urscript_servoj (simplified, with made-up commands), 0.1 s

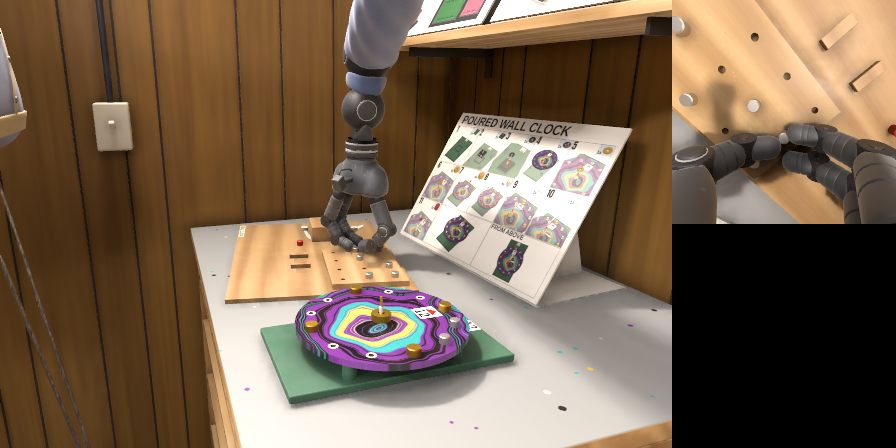R joints 86 11 -108 92 -70 -4 45, 711 96 23, -2 3 -100, -58 81 3, 3, tips 0 -15 159, 15 13 161, -15 9 159. Torso joints 771. Camera 385 -804 337, 29 92 -27, 95 -30 0
servoj([1.4962, 0.1897, -1.8872, 1.5997, -1.2195, -0.0662, 0.7887])
rq_move(249)
set_thumb([0.000, -0.015, 0.159])
set_index([0.015, 0.013, 0.161])
set_middle([-0.015, 0.009, 0.159])
set_torso([0.771])

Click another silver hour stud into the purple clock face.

servoj([1.4988, 0.1916, -1.8849, 1.6055, -1.2222, -0.0658, 0.7922])
rq_move(255)
set_thumb([0.000, -0.012, 0.157])
set_index([0.015, 0.008, 0.159])
